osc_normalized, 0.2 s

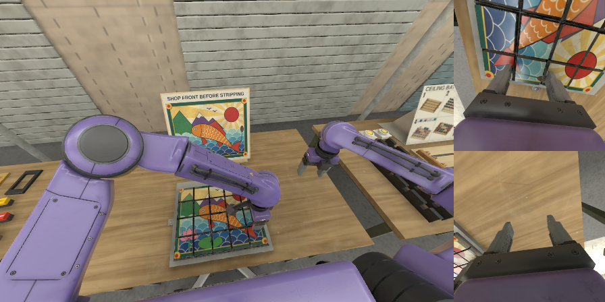R 420 -401 83, 0 0 -100, -23 -97 0, 70. L 299 -135 40, 0 0 -100, 100 -1 0, 70. Base. Camera 128 -12 606, 66 -10 -75, -15 -99 0

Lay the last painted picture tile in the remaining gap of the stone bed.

[0.000, 0.000, 0.000, 0.000, 0.000, 0.000, -0.49, 0.000, 0.000, 0.000, 0.000, 0.000, 0.000, -0.49, 0.000, 0.000, 0.000]
